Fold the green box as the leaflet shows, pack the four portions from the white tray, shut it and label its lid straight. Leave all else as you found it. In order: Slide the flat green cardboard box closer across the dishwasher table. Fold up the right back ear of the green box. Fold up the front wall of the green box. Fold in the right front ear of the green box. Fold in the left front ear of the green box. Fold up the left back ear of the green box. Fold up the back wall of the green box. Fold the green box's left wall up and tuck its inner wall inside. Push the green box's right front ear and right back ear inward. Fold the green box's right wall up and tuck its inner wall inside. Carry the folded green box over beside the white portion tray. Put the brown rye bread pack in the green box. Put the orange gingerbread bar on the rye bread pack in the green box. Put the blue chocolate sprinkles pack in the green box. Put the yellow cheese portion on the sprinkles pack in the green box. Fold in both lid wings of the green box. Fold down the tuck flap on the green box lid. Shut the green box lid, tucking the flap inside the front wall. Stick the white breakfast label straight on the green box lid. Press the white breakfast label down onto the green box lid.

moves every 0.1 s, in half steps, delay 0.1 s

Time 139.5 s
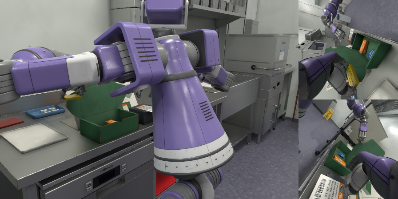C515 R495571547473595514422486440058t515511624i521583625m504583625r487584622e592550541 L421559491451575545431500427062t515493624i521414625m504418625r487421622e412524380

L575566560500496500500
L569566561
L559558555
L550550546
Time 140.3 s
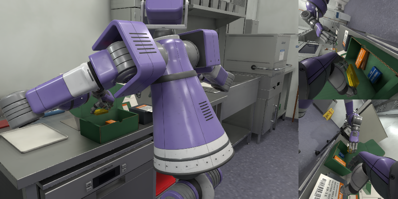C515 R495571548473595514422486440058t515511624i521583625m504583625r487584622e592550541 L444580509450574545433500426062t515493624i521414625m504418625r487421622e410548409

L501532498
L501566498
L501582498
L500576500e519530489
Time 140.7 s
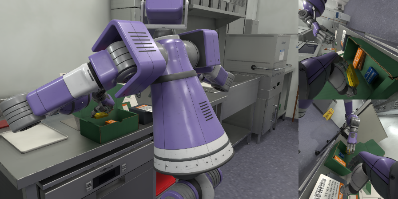C515 R494571547473595514422486440058t515511624i521583625m504583625r487584622e592550541 L444586509450575544433500426062t515493624i521414625m504418625r487421622e412551407

L500562500e515522494
L500544500500498500500t501491500i500506500m500501500e511516496
L500524500t500497500i500502500
L500510500t500501500i500499500m500499500r500499500
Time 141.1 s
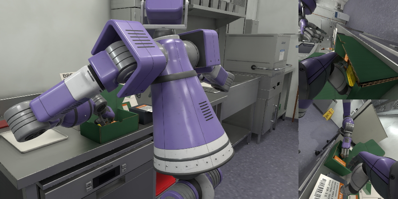C515 R494571547473595514422486440058t515511624i521583625m504583625r487584622e592550541 L443599509450574544433500425062t515493624i521414625m504418625r487421622e415556406

Lt500502500i500499500m500499500r500498500
Lt500502500i500498500m500497500r500497500
Lt500502500i500498500m500497500r500497500
Lt500505500i500495500m500492500r500493500
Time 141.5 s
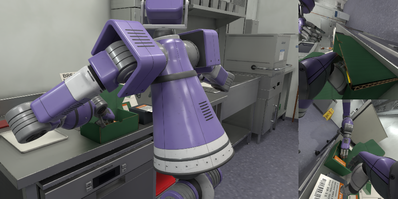C515 R494571547473595514422486440058t515511624i521583625m504583625r487584622e592550541 L443600509450574544434500425065t515495624i521412625m504416625r487419622e415557406

Lm500492500r500488500
hold
hold
L500496500
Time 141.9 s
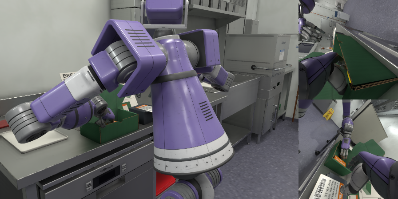C515 R494571547473595514422486440058t515511624i521583625m504583625r487584622e592550541 L443600509450574544434500425076t515499624i521408626m504408625r487408622e415557406

L500474500
L500448500
L498434499
L492436491
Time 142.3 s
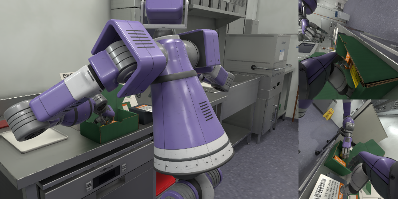C515 R494571547473595514422486440058t515511624i521583625m504583625r487584622e592550541 L443595509450574544434500425077t515500624i521408625m504407625r487406622e414555406

L469456469500498500500
L444472445500496500500
L428484430500494500500
L426488428500494500500
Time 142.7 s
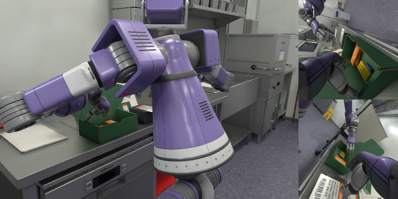C515 R495571548472595514422486440058t515511624i521583625m504583625r487584622e592550541 L437585503449574543435500424076t515498624i521408625m504407625r487406622e411546399

L426490428500494500500
L426488428500492500500
L428488430500490500500
L427490431500488500500
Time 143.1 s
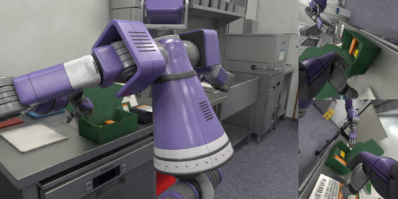C515 R494571547472595514422486440058t515511624i521583625m504583625r487584622e592550541 L422583488447574541438500421077t515499624i521408625m504407625r487406622e415532379

L422492430500484500500
L424494434500480500500
L428500443500476500500
L436508456500472500500
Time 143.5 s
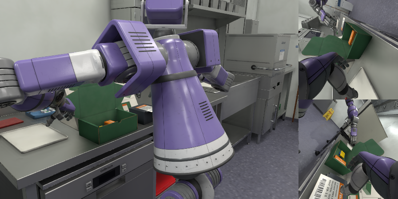C515 R494571547472595514422486440058t515511624i521583625m504583625r487584622e592550541 L406581474443574536447500415077t515499624i521408625m504407625r487406622e421521367

L449522478498468499500
L463532499498468499500
L478526506499476502500
L487514500500488503500
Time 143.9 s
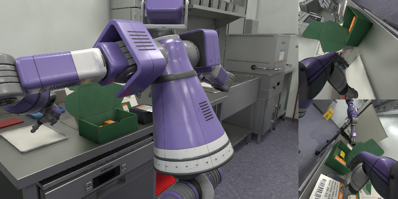C515 R494571547473595514422486440058t515511624i521583625m504583625r487584622e592550541 L395585469437575521468500405077t515499624i521408625m504407625r487406622e421522367

L495504496
hold
hold
hold
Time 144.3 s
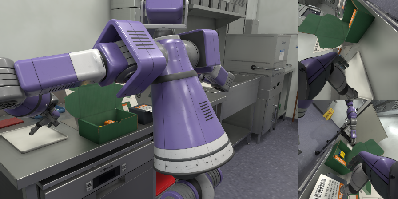C515 R494571547473595514422486440058t515511624i521583625m504583625r487584622e592550541 L393586468436574519471500404077t515499624i521408625m504407625r487406622e421522367

L500500500 B496499500
B484495501
B468491502
B456488504
B453487504
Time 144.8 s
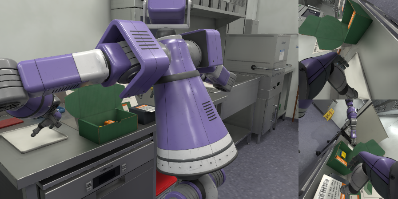C515 R498571545473595513422486439058t515511624i521583625m504583625r487584622e598550539 L398587466436575519471500404077t515499624i521408625m504407625r487406622e427522364

B458488503
B472492502
B488497501
hold
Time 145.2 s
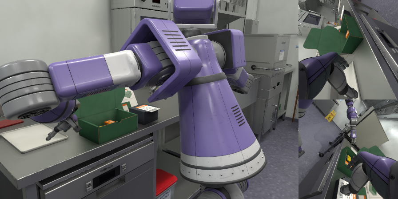C515 R516571536472595514422486439058t515511624i521583625m504583625r487584622e613550531 L415586456435574519472500404077t515499624i521408625m504407625r487406622e444522355

hold
hold
hold
hold
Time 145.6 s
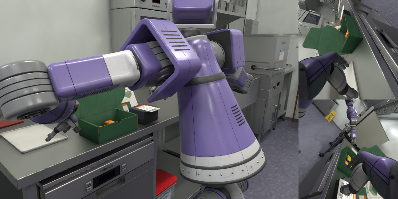C515 R514571537472595513422486439058t515511624i521583625m504583625r487584622e613550531 L414587456436574519472500404077t515499624i521408625m504407625r487406622e444522355

hold
hold
R476490509500486500500 L497488510496512495500t500499500r500503500
R455482519500472500500 L496474522493524492500t500495500i500502500m500502500r500506500
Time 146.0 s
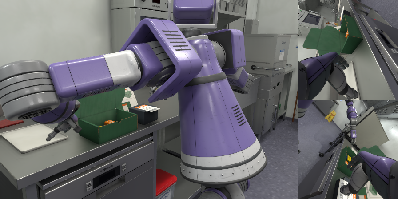C515 R514571536472595513423486438058t515511624i521583625m504583625r487584622e611549534 L414586456436574519472500404077t515499624i521408625m504407625r487406622e444522355

R443476529500466500500e413498557 L494464531493530490500t500497500m500503500r500501500
R437474530498464499500e390528545 L494464534493534490500t500496500i500505500m500505500r500503500
R432470526497462500500 L496462535494536488500t500496500i500502500m500502500r500504500
R429468527500460500500 L496460535493536487500t500495500i500504500m500504500r500504500
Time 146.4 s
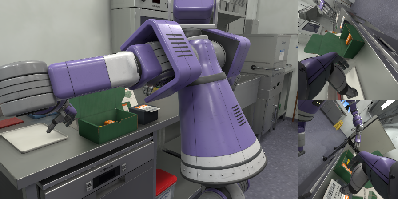C515 R504567541471595506437486423058t515511624i521583625m504583625r487584622e597550542 L414580462445579526454497411071t515496624i521410625m504410625r487410622e441522358

R428470528500458500500 L496460538491538486500t500495500i500505500m500505500r500504500
R428468528502458501500 L495460539493538487500r500503500
R427468527500458500500 L497458540493538487500t500496500i500501500m500501500
R425470523500460500500e379452513 L498460539491536488500t500491500i500503500m500502500
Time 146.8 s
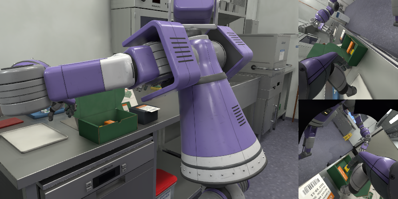C515 R490561546470595497463485408058t515511624i521583625m504583625r487584622e570550549 L414572469460585534432498426060t515490624i521416625m504415625r487415622e436524367

R426476521500460500500e391434510 L498462539491536488500t499500500i500501500m500501500
R424478520500460500500e392422503 L497462540491536488500t500502500
R423488512500460500500e387418489 L498466542493536487500
R422500503500462500500e383418471 L498468542491536488500
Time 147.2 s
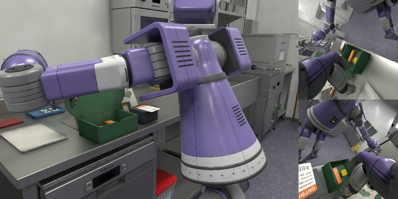C515 R475556551473595487492484402058t515511624i521583625m504583625r487584622e546538551 L414564478477590537415501447056t515487624i521417625m504417625r487416622e429527382

R438504498502470501500e403434466 L500468543491536488500t500501500
R470504500502484501500 L500474546490536487500
L504478548491536488500
L507482550491536488500
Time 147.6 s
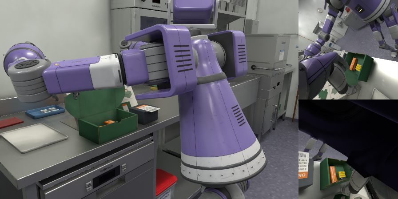C515 R463556550476595481513484402058t515511624i521583625m504583625r487584622e527525545 L414558486495593535405507470058t515489624i521417625m504417625r487416622e425525402

L506488552490536490500
R498500499 L506496555490536490500
L506500545492528491500
hold
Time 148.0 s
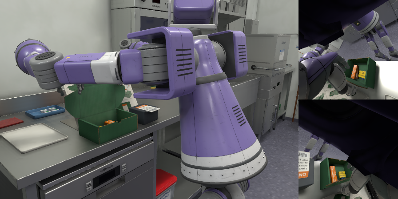C515 R463556551476595482513485402058t515511624i521583625m504583625r487584622e527525546 L416555497512595529401514496058t515489624i521417625m504417625r487416622e428522428

hold
L498500496
hold
hold
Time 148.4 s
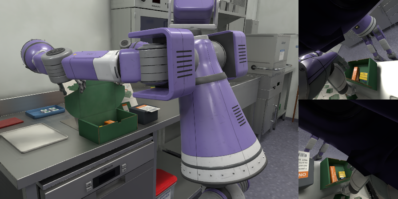C515 R463555550476595482513485402058t515511624i521583625m504583625r487584622e527525546 L417555499515595526401516501058t515489624i521417625m504417625r487416622e430520435

hold
R500500503 L499500502
hold
hold
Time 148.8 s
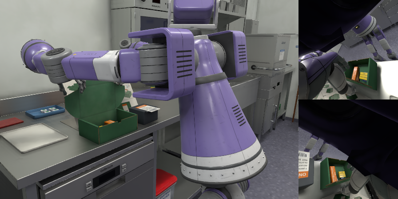C515 R463556551476595482513484402058t515511624i521583625m504583625r487584622e527525545 L417556499515595526401515501058t515489624i521417625m504417625r487416622e430520435

hold
R497530498500502500500 L500532500502496501500
R495558496502508501500 L501560498502490501500
R495558494502518501500 L503560500500476500500e488536450
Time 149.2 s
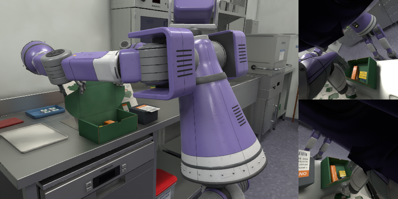C515 R463559551476595482512485402058t515511624i521583625m504583625r487584622e527526545 L417560499514595527401515499058t515489624i521417625m504417625r487416622e430521435

R496534495502530501500 L506534502500466500500
R502516491500536500500 L512514497500460500500
R507508488500536500500 L516506492500458500500
R508502486500536500500 L518500493500458500500
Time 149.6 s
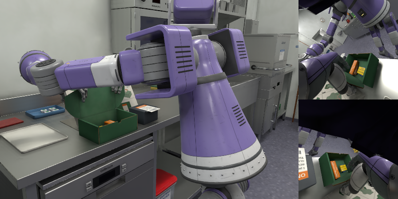C515 R462566549472595490488486402058t515511624i521583625m504583625r487584622e539536549 L419566499506596529405514472058t515490624i521417625m504417625r487416622e427529419

R508500486500538500500e563520516 L519498495500458500500
R507500485500538500500e562516515 L520498497500458500500
R506500482500538500500t501500500e556514510 L520500497501458498500
R505500481497536500500e551514506 L520500500501458498500r500500499
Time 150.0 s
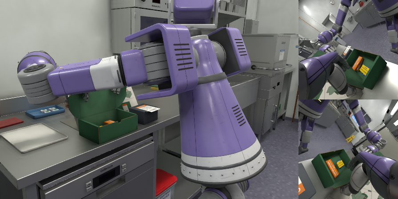C515 R463566547471596497466487407059t514510624i521583625m504583625r488584621e548539551 L422566498498596529415514448059t514490624i521417625m504417625r488417622e426530408

R503498482499538502500 L520498503502458501500
R500500480500538500500 L524500505500458500500t502499500
R499500479500538500500t502501501 L526498509500458500500r499498500e502484468
R497500478500538500500 L529500512500458500500e500480480
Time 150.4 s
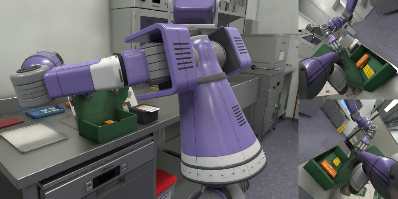C515 R464566543471596505442486420059t514509624i521583625m504583625r488583621e558541552 L426566499489596527434514426059t514491624i521417625m504417625r488417621e426529399

R495500476500538500500 L529500517500460500500r499498501
R491500473500538500500t502502500r499502500 L538500529500464500500
R486500469500536500500 L542498537500470500500t502498500r499498501
R478500460500532500500t501502500i500498500m500499500r500497500 L531498529500480500500
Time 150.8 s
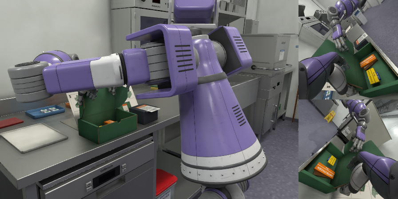C515 R463566538473596512423487438059t515509625i521583625m504583625r488583621e563542552 L433566503482596524456514411060t514492624i521417625m504417625r488416622e426526397

R474498458500524500500r500494500 L510498510500494500500t503497501r499498500
R497490488500502500500t500502500 L483492479500512500500t503496501
R523482523500480500500i500502500m500501500r500503500 L468482460498524499500
R532474540499466502500m500501500 L466474462500534497500r500501500
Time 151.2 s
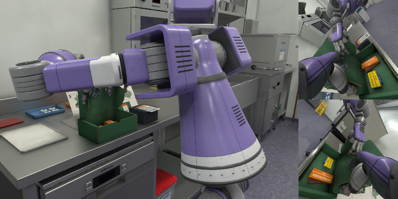C515 R460565534475596515417487445059t515509625i521581625m504583625r488578621e560542552 L433565503482596523456513411058t516490625i521417625m504417625r487415622e426526399

R523474533497462500500 L474474475501540498500t500498500r501501500
R513476525498462499500 L478476483501540498500
R513474523498466499500t501503500i500497500m500497500r500498500 L478476483500534497500t499501499i500502500m500503500r501502500
R520474520490490497500i500498500m500499500 L483474477499510489500t499499499m500501500r500504500
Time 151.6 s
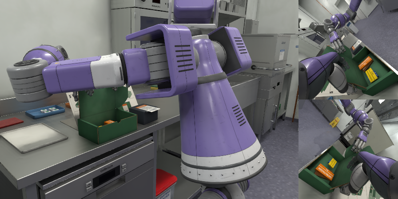C515 R465560540472596507435486426059t515510625i521584625m504583625r488583621e562539553 L428559498490596528434515426057t517488625i521417625m504417625r487415622e426525396

R526470522481514495500t500503500i500498500m500499500r500495500 L485470473496486482500i500502500m500501500r500506500
R526476522476530492500t500503500i500498500m500499500 L485474473495470476500t499497500i500502500m500501500
R518482519474532491500t500504500i500495500m500495500r500496500 L487482480495468474500t499496500i500505500m500505500r500504500e503486472
R512490517474532491500t500504500r500497500 L484490485495468474500t499495500i500505500r500503500
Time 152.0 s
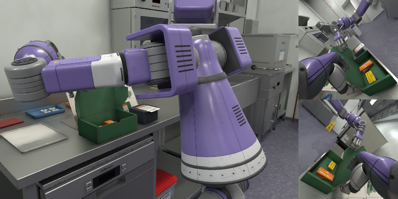C515 R470554544475597497427479434053t515514625i521581625m504582625r488579621e565537554 L425554493500597525444521420053t516487624i521420625m504419625r488421622e426524393

R508492519476532492500t500504500i500495500m500495500r500497500 L483492489495468474500t500496500i500505500m500505500r500503500
R505496516476532492500i500499500m500499500 L485496493494468475500i500502500m500501500
R503500515476532492500t500503500i500499500m500499500r500499500 L486498495495468476500t500498500i500501500m500501500
R501502516476530492500t500501500m500499500e519494502 L485500496495470476500t500499500i500501500
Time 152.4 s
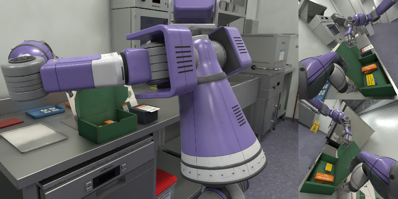C515 R472553547479596485414474457044t515518625i521576625m504577625r488576622e569537554 L423553491513597523468526409044t515482624i521425625m504424625r488424622e427523389

R501504516476530492500t500502500i500498500m500498500 L485504496497470475500t500498500i500502500m500501500
R498506516477532490500t500499500i500499500m500499500 L486506499497468475500t500499500i501500500m500501500
R497510513476532492500 L486508499497468475500i500499500
R496512512476530492500t500499500 L486510502495470476500t500501500i500499500
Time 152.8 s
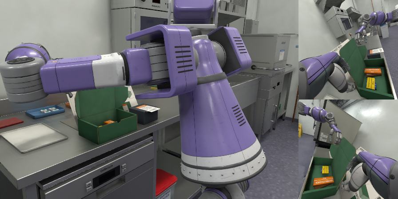C515 R471554550479594471404475485042t515518625i521575625m504575625r488576622e573536554 L420554490526593525498526403041t515481624i521425626m504425625r488424622e428523386

R495512514476530492500 L486512502494470475500
R493514515476532492500 L486514505494468475500
R493516512476532492500 L486516505497468475500
R491518511478530493500 L486518505497470475500
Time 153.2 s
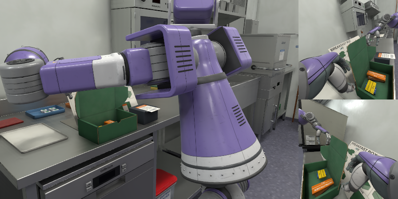C515 R470556552478589461403479508042t515518625i521575625m504575625r488576622e574537553 L418556491535590527520521404042t515482624i521425625m504425625r488424622e428523385

R491518511478530493500 L486520505495470476500e500496497
R491522511476532492500 L487522507495468476500
R490524510476532492500 L488522509495468476500
R488524509476532492500 L487524510497468475500
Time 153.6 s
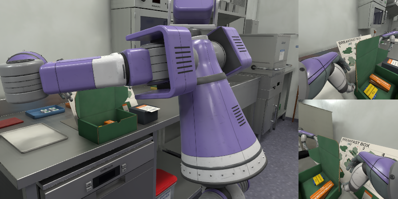C515 R468560554473583452406488532042t515518625i521575625m504575625r488576622e575538553 L415560493544583533544512411042t515482624i521425625m504425625r488424622e428523384

R487526510476530492500 L487526510497470475500
R487528510476530492500 L489530511495470476500
R487530507476532492500 L489530511494468475500
R487530507476532492500 L490532513494468475500
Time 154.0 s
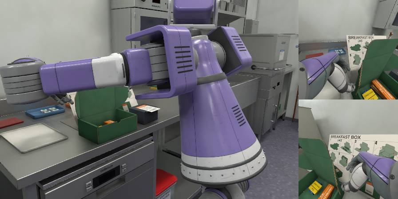C515 R466565555466576445415500553042t515518625i521575625m504575625r488576622e575540552 L413565495550576541563500423042t515482624i521425626m504425625r488424622e428524385

R487528507479528491500 L490530513497472478500
R491518506486518495500 L494520508498482486500
hold
L500500500
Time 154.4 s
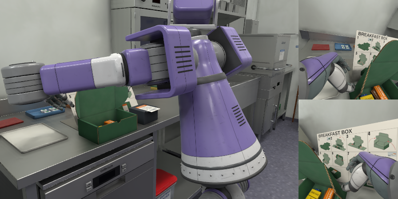C515 R463570557460570442425512566042t515518625i521575625m504575625r488576622e574542552 L411570498553570548575489434042t515482624i521425626m504425625r488424622e427525387

R501500498
hold
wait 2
R500500497 L500500497
hold
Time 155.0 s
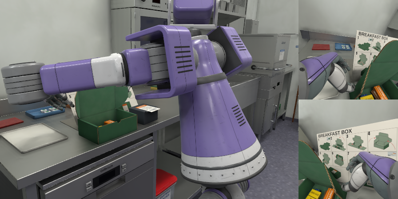C515 R463570556460571442425511566042t515518625i521575625m504575625r488576622e574542552 L411570497552571548575489434042t515482624i521425625m504425625r488424622e427525387

hold
hold
R501500473496504509500e517498498 L527500508511500496500
R500500444489506517500t500501500r500499500 L552500514522502491500t500498500i500501500m500502500r500502500
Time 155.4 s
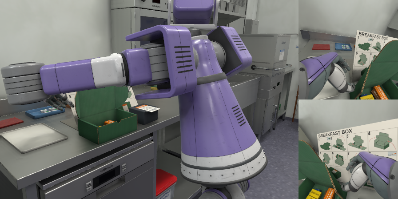C515 R463570556460571442425511566042t515518625i521575625m504575625r488576622e574542552 L411570497552571548575489434042t515482624i521425625m504425625r488424622e427525387

R494500435485506526500t500505499i500498500m500498500 L559500522531502489500t500496500i500503500m500501500
R481500443484502531500t501510498i500495499m500497499r500496500 L551500529533500487500t501490499i500506499m500503499r500504500
R470500457486502525500t503518496i500490498m500494498 L536502535526498489500t502482496i500511498m500505499e500522510
R464502465489502517500t503518496i500490498m500494498r500495500 L529502537514498491500t503481496i500511498m500507499r500505500e496512522
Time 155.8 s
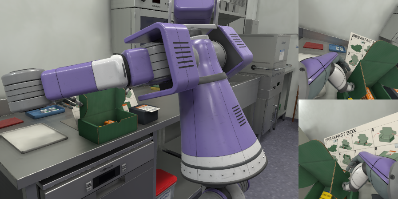C515 R461569545447558438426505567036t513523624i521573625m504574625r488574622e579545550 L422569501557557559574496432036t514478624i521428625m504426625r488426622e429530385

R468502473493500510500t504521494i500488498m500493499r500495500 L520502533506500495500t503478493i500513497m500507498r500505500e495504524
R475500481t503518494i500489497m500495499 L513500525t503482494i499512497m500506499e496498522
R480500487t503515495i500487497m500494499r500496500 L507500520t503484494i499514496m500507498r500505500
R483500492t502511497i500488497m500494499r500495500 L503500515t502489496i499512496m500506499r500505500
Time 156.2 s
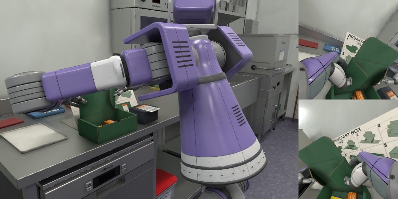C515 R455569539442550435426502567010t515540620i521564623m504566623r488568622e575550548 L426569508559550563574498432010t515460620i521437624m504434623r488432622e428531389

R485502496r500495500 L503500515i500510497m500505499r500506500
R485500493t502509497i499489497m500495500r500495500 L506500515t502491497i500511497m500504500
R486500492t503510497i499489497r500496500 L506500515t503490497r500503500
R486500492t503512496i500488497m500496500r500497500 L506502515i500512497m500504500r500502500
